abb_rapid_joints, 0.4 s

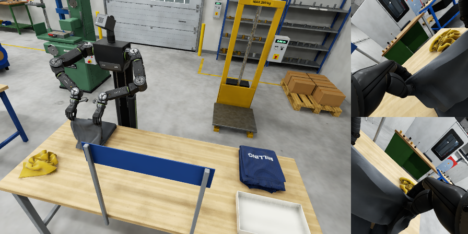R joints 78 28 -110 90 26 -56 94, 600 -92 212, 14 0 -99, 99 0 14, 4, tips 14 33 104, 17 50 106, 3 49 105, -11 44 103, -23 44 92. L joints 63 32 -89 91 21 -61 79, 599 100 212, 15 0 -99, -99 0 -15, 3, tips 14 -35 102, 19 -51 105, 3 -50 105, -11 -45 102, -24 -46 92. Torso joints 934. Base. Camera 1634 850 1155, -80 -13 -58, -21 98 7
T_ROB_R: MoveAbsJ [78.0,28.5,-110.2,90.5,26.1,-56.0,93.7], vmax, fine, tool0;
T_ROB_R: g_MoveTo 3.6;
T_ROB_R: Set_thumb [13.7,32.9,103.6];
T_ROB_R: Set_index [17.3,49.7,105.7];
T_ROB_R: Set_middle [3.1,48.6,105.2];
T_ROB_R: Set_ring [-10.8,44.1,103.1];
T_ROB_R: Set_little [-22.9,44.2,91.8];
T_ROB_L: MoveAbsJ [63.3,31.8,-89.4,91.2,20.7,-61.4,79.3], vmax, fine, tool0;
T_ROB_L: g_MoveTo 2.7;
T_ROB_L: Set_thumb [13.8,-35.1,102.4];
T_ROB_L: Set_index [18.6,-50.8,105.5];
T_ROB_L: Set_middle [3.1,-50.1,104.9];
T_ROB_L: Set_ring [-10.9,-45.5,102.1];
T_ROB_L: Set_little [-23.7,-46.4,92.1];
Set_torso [933.6];
Set_base [0.0,0.0,0.0];

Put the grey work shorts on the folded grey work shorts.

T_ROB_R: MoveAbsJ [72.1,30.8,-111.1,97.1,13.2,-61.2,102.0], vmax, fine, tool0;
T_ROB_R: g_MoveTo 0.1;
T_ROB_R: Set_thumb [15.2,52.4,95.0];
T_ROB_R: Set_index [16.5,35.8,100.7];
T_ROB_R: Set_middle [3.7,42.7,102.6];
T_ROB_R: Set_ring [-10.4,42.6,102.1];
T_ROB_R: Set_little [-22.8,44.9,91.8];
T_ROB_L: MoveAbsJ [57.6,34.3,-91.4,97.7,9.1,-63.9,87.2], vmax, fine, tool0;
T_ROB_L: g_MoveTo 0.0;
T_ROB_L: Set_thumb [14.8,-50.5,95.3];
T_ROB_L: Set_index [17.3,-38.7,101.0];
T_ROB_L: Set_middle [3.9,-45.0,102.4];
T_ROB_L: Set_ring [-10.8,-44.6,101.7];
T_ROB_L: Set_little [-23.6,-46.4,92.1];
Set_torso [934.8];
Set_base [0.0,0.1,0.0];
